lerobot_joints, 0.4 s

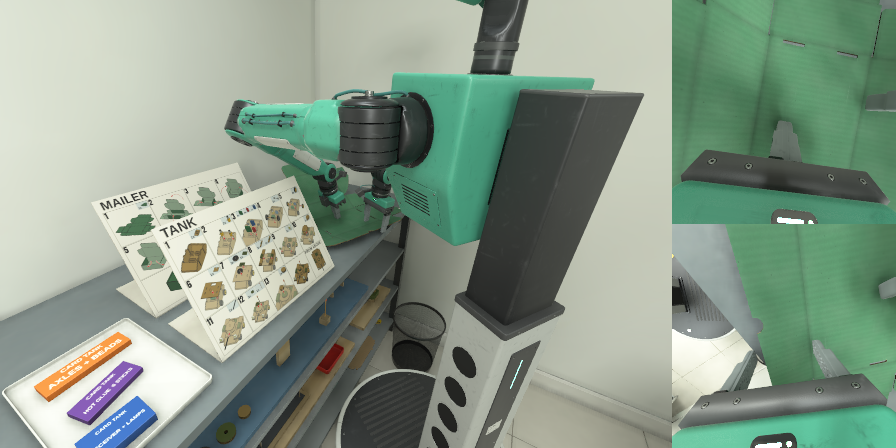R joints 91 19 -126 111 71 -56 -4, 465 -51 27, 9 3 -100, 97 22 9, 82. L joints 87 23 -121 88 91 -38 -12, 604 41 17, 9 -33 -94, -97 -23 -1, 0. Torso joints 735. Base. Camera -410 548 547, 80 -40 -45, -43 -90 3
{"right_j1.pos": 91.2, "right_j2.pos": 19.0, "right_j3.pos": -125.8, "right_j4.pos": 110.8, "right_j5.pos": 70.7, "right_j6.pos": -55.6, "right_j7.pos": -3.7, "right_grip.pos": 75, "left_j1.pos": 86.8, "left_j2.pos": 22.7, "left_j3.pos": -121.3, "left_j4.pos": 88.5, "left_j5.pos": 91.4, "left_j6.pos": -37.5, "left_j7.pos": -12.3, "left_grip.pos": 0, "t1.pos": 735.3, "forward.pos": 0.0, "left.pos": 0.0, "turn_left.pos": 0.0}

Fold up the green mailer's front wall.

{"right_j1.pos": 91.4, "right_j2.pos": 19.7, "right_j3.pos": -126.1, "right_j4.pos": 113.6, "right_j5.pos": 61.3, "right_j6.pos": -56.2, "right_j7.pos": 3.0, "right_grip.pos": 65, "left_j1.pos": 85.6, "left_j2.pos": 22.1, "left_j3.pos": -121.6, "left_j4.pos": 87.4, "left_j5.pos": 91.5, "left_j6.pos": -37.1, "left_j7.pos": -12.8, "left_grip.pos": 0, "t1.pos": 734.5, "forward.pos": -0.2, "left.pos": -0.1, "turn_left.pos": 0.0}
